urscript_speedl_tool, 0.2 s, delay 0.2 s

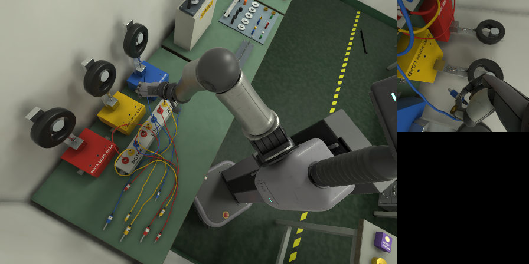R -112 690 450, -38 64 67, -92 -19 -33, 2, tips 17 26 90, 16 45 92, 6 37 53, -9 36 47. Base. Camera 891, 16 92 36, 99 -17 0

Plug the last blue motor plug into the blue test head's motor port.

speedl(in_tool([-0.132, -0.164, 0.115, -0.13, -0.17, -0.29]), a=5)
rq_move(255)
set_thumb([-0.008, -0.020, 0.010])
set_index([0.000, 0.015, 0.011])
set_middle([0.000, 0.000, 0.000])
set_ring([0.000, 0.000, 0.000])
set_base([0.000, 0.000, 0.00])
